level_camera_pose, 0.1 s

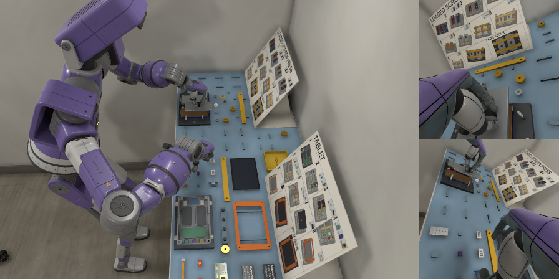R -31 990 797, -1 100 1, 47 0 88, 36, tips 15 11 112, 15 82 114, 6 43 74, -10 40 66. L -46 1023 1162, 0 100 0, -84 0 -54, 9, tips 15 -34 124, 24 -55 125, 6 -60 125, -10 -42 56. Base. Camera 1112, 0 74 68, 100 0 0
R492747449499600501547500588036t500500500i500500500m500500500r500500500 L488756541500600500416500446009t500500500i500500500m500500500r500500500 B500500500

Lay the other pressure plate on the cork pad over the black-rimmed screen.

R492748449499600501547500588036i499500499r500500499 L483761544500600500416500446000t501485495i498506498m500509496r500501501
